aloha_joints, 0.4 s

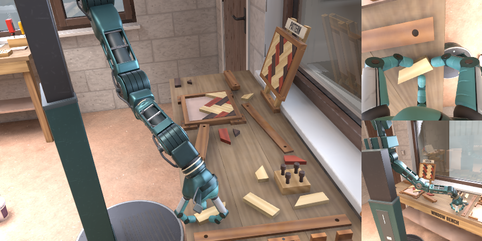R joints 85 39 45 22 -50 144, 157 -559 807, 0 0 -100, -52 85 0, 42, tips 0 -29 137, 26 15 137, -26 15 136. Torso joints 705. Base. Camera -100 -1170 1479, 30 82 -48, 92 -39 -10
[1.490, 0.685, 0.793, 0.387, -0.874, 2.520, 0.29, 0.000, -0.029, 0.137, 0.026, 0.015, 0.137, -0.026, 0.015, 0.136, 0.705, 0.000, 0.000, 0.000]

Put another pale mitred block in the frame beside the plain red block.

[1.490, 0.685, 0.793, 0.387, -0.874, 2.520, 0.15, 0.000, -0.024, 0.136, 0.019, 0.011, 0.137, -0.019, 0.011, 0.136, 0.705, 0.000, 0.000, 0.000]
